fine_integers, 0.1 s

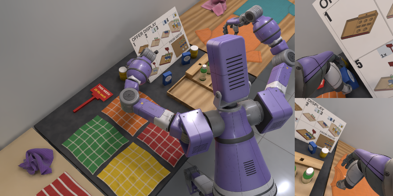R 637 -298 213, 0 0 -100, 96 27 0, 48, tips 15 15 125, 24 78 126, 6 78 125, -10 40 66. L 653 287 78, 0 0 -100, -79 -61 0, 56, tips 15 -9 125, 23 -80 125, 6 -81 126, -10 -40 66. Base. Camera -501 544 1256, 62 -17 -77, -31 -95 -3
63690,-29787,21258,18932,25063,-41,4784,1467,1521,12500,2396,7808,12575,587,7802,12539,-1001,4031,6591,65256,28716,7833,-28211,13779,50,5622,1475,-918,12471,2348,-7966,12518,588,-8114,12558,-1001,-4033,6616,0,0,0

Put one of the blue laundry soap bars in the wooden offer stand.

63689,-29786,21258,18932,25063,-40,4777,1476,1595,12498,2393,7815,12572,583,7809,12535,-1001,4055,6539,65260,28708,7841,-28210,13781,48,4927,1475,-1218,12471,2348,-7466,12518,587,-7614,12558,-995,-4018,6540,2,1,0
